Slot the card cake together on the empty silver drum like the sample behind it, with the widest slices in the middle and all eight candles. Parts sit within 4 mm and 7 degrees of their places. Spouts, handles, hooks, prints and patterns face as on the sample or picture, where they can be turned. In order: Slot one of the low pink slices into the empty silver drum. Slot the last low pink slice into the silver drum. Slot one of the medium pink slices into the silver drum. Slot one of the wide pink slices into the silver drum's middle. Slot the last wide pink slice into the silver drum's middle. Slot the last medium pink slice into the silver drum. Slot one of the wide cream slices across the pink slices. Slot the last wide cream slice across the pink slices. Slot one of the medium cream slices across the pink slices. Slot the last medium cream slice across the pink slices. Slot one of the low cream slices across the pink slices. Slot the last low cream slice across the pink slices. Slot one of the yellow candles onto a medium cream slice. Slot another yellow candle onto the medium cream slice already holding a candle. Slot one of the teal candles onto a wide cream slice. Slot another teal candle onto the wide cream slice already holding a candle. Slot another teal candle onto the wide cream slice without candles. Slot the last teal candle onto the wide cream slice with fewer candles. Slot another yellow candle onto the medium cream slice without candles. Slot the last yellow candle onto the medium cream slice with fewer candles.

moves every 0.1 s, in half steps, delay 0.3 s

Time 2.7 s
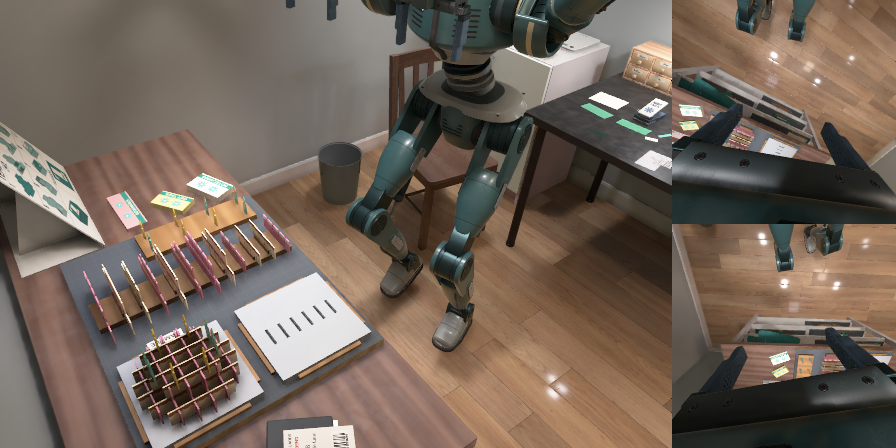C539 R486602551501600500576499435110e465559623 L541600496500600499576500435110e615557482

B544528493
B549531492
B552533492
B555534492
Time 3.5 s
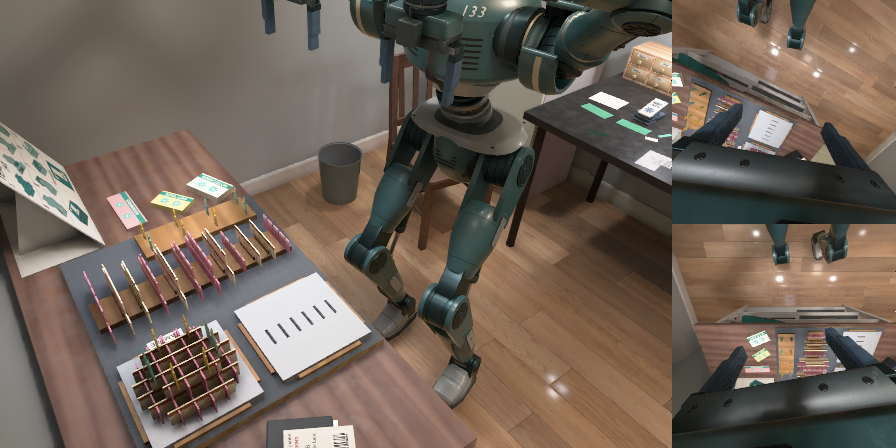C539 R477602509501600500573499432110e460559585 L530601452500600499573500432110e604557438

B557536492
B555535492
B553533492
B549531492
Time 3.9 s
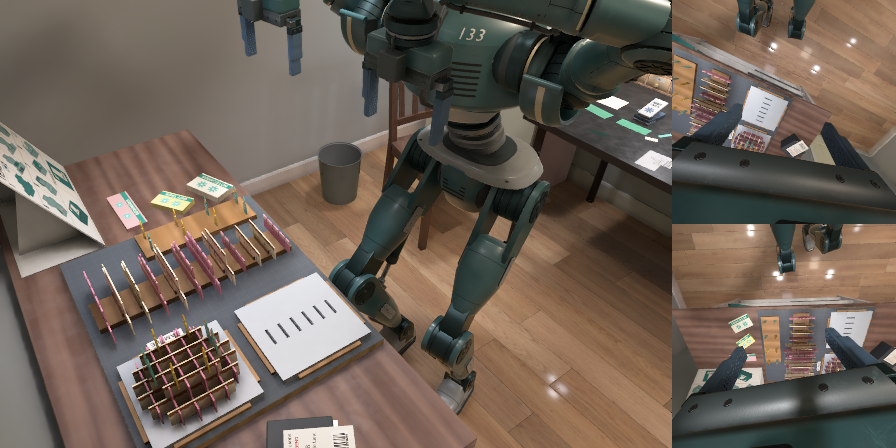C539 R471602482501600500571499430110e455559558 L522601423500600499571500430110e596557407

B544528493
B539525494
B534521495
B527517496
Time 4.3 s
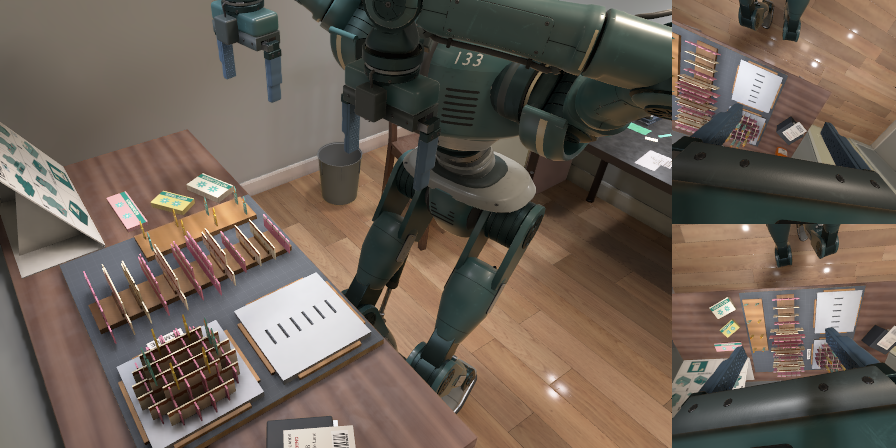C539 R464602458501600500570499428110e450559534 L514601398500600499570500428110e587557380

B521513497
B514509498
B507505499
hold
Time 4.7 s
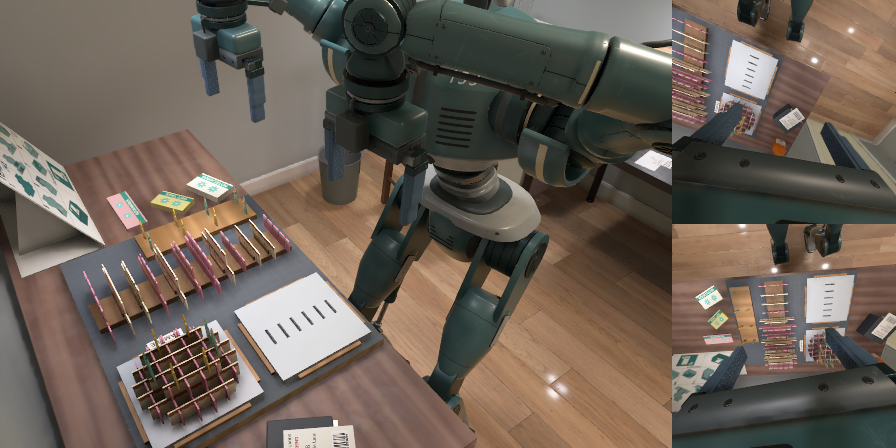C539 R460602444501600500569499427110e447559519 L509601383500600499569500427110e581557362

hold
hold
hold
R500502500500502500460
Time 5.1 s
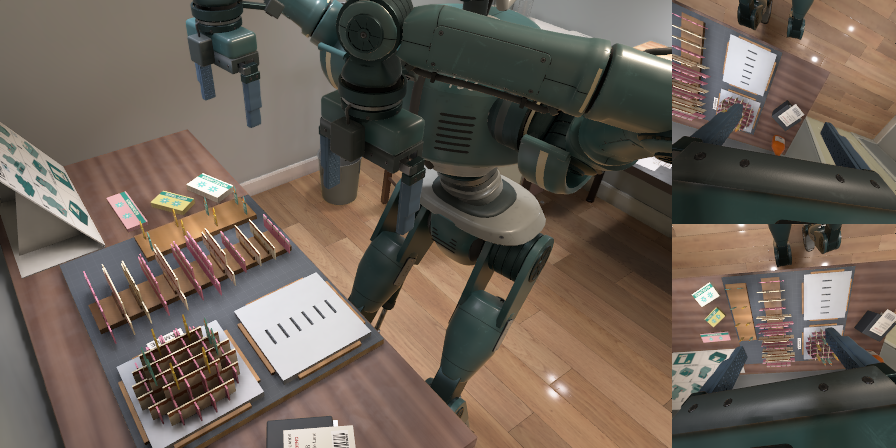C539 R459602441501600500568499427110e446559514 L508601381500600499569500427110e580557357

R504516505500512500460 L502500497
R505530510500522500460 L505500496
R506542513500530500460 L507500493
R507546514500534500460 L509500489
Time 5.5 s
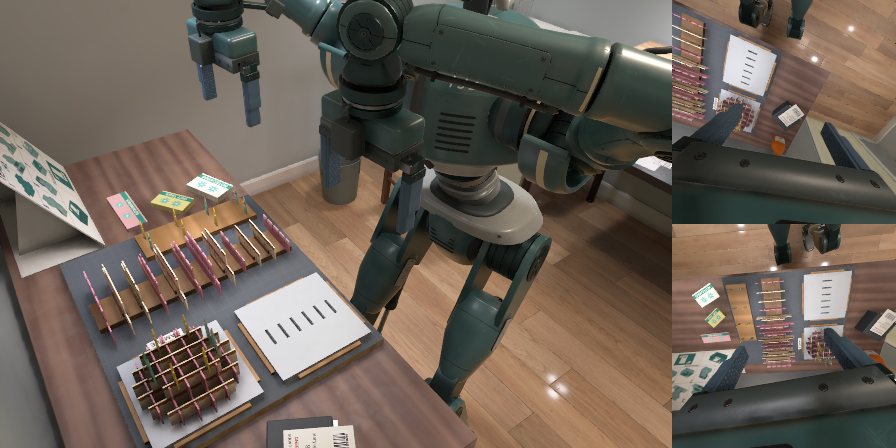C539 R459602441501600500567499426101e446559515 L508601381500600499569500427110e580557358

R508548517500536500460 L513500487
R508550517500538500460e498510518 L517500485
R508550517500536500460e499508516 L519500482
R509548515500536500466e497510515 L519500479
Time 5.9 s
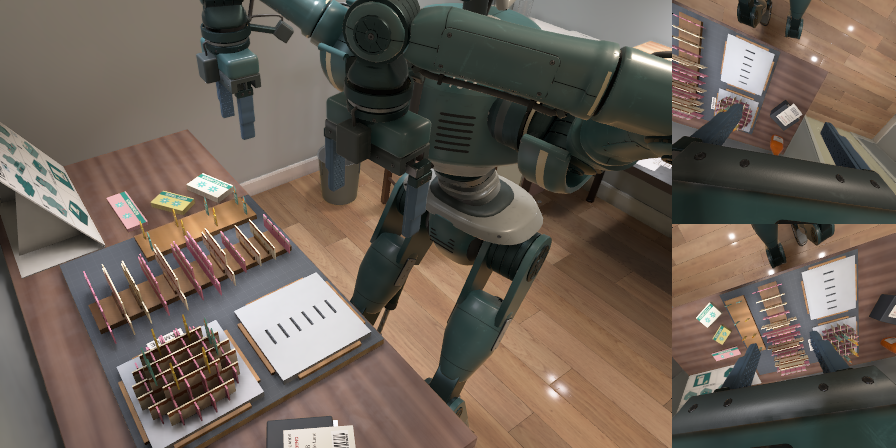C539 R461611444501600500549500413065e445561517 L510601379500600499569500427110e582558357

R509550515500536500500e496512514 L521500478
R508550517500536500500e497512512 L524500475
R508548517500536500500e497512512 L525500473
R509548515500538500500e496512509 L525500473
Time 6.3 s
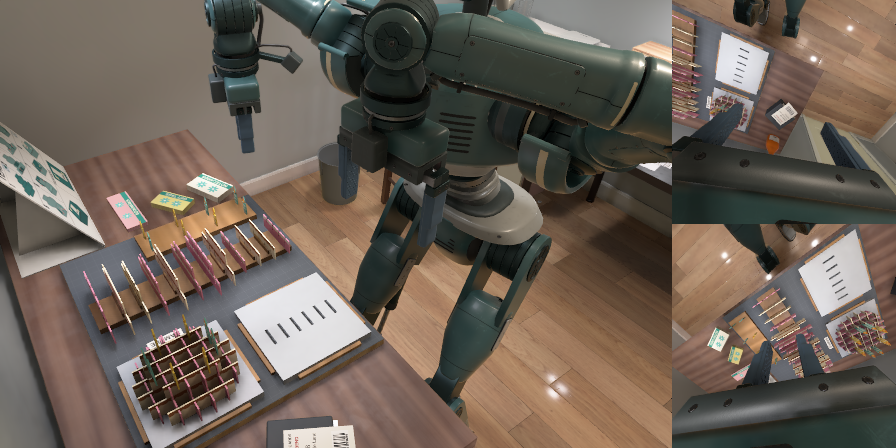C539 R463622448500600500523500403029e444564521 L514601374499600499569500427110e586559355

R509548515500538500500e495514508 L525500473
R508548517500536500500e495514508 L526502474
R508548517498536499500 L526502474
R508550517500536500500 L525500473
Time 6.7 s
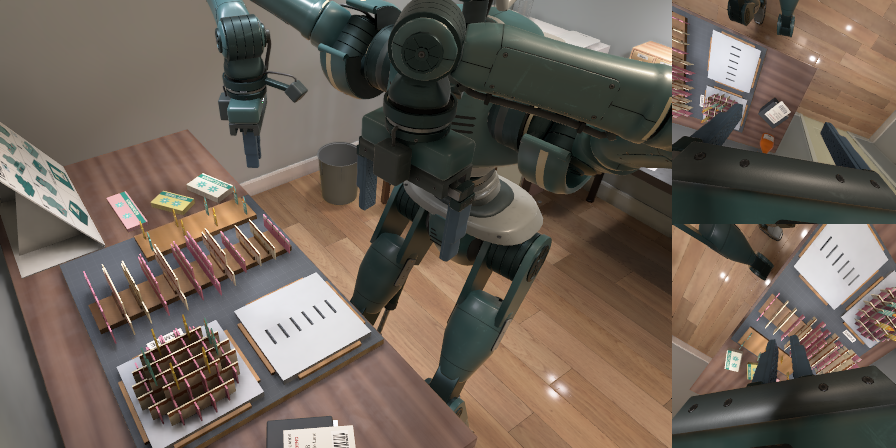C539 R465633452500600500495500400018e443566523 L519600369499600499569500427110e592562354

R506550516500536500500e486534503 L525500473
R507548514500536500500e483542508 L524500475
R507548514500536500500e486540507 L524500475
R507550514499536502500e491534503 L524500475
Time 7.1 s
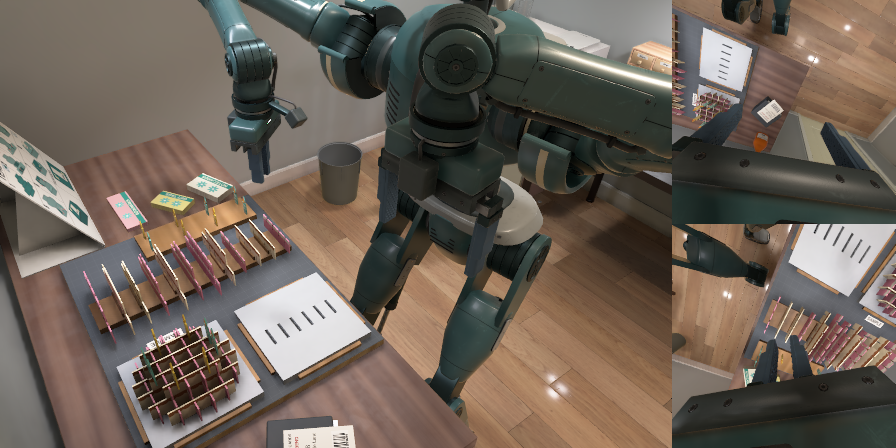C539 R466644455501600500468500405018e442570524 L525600363499600499569500427110e597565353

R507550512499538502500e490534501 L521500478
R506550513500538500500e490538505 L519500482
R504550512500536500500e491536499 L516500482
R505552510500536500500e491536499 L514500485
